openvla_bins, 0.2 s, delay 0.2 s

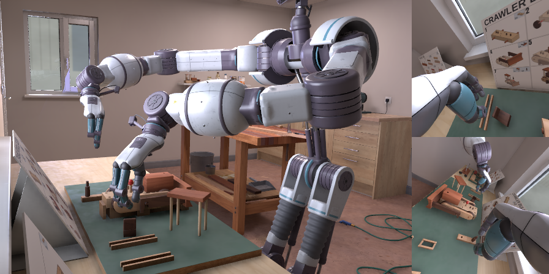R -389 17 1295, -3 99 14, 26 14 -95, 12, tips 21 35 153, 23 81 155, 9 54 93. L -193 158 937, -4 99 16, 40 -13 91, 24, tips 22 -36 153, 33 -81 155, 9 -81 155. Base. Camera 437, 3 -99 -15

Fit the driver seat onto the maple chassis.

127 132 130 128 128 128 25 128 128 128 128 128 128 128 128 128 125 133 134 129 85 122 56 128 128 128 128 128 128 128 128 128 128 128 128
